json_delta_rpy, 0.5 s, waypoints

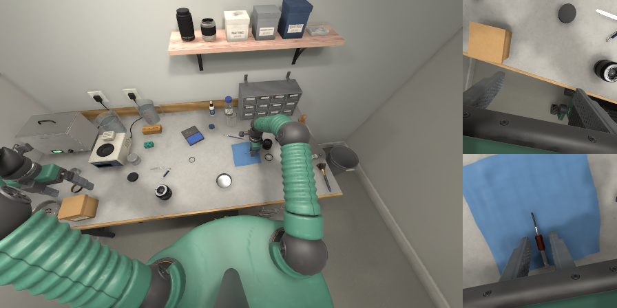R 594 -263 14, 0 0 -100, 99 -11 0, 30. L 420 522 289, 0 0 -100, 0 -100 0, 110. Camera 102 -14 848, 52 -12 -85, -22 -98 0

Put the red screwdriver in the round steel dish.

{"right": {"rotation": {"roll": 0.0, "pitch": -0.1, "yaw": 0.5}, "grip": 0.18}, "left": {"position": {"x": 0.3, "y": -0.7, "z": 0.2}, "rotation": {"roll": 0.1, "pitch": 0.0, "yaw": 0.0}}}
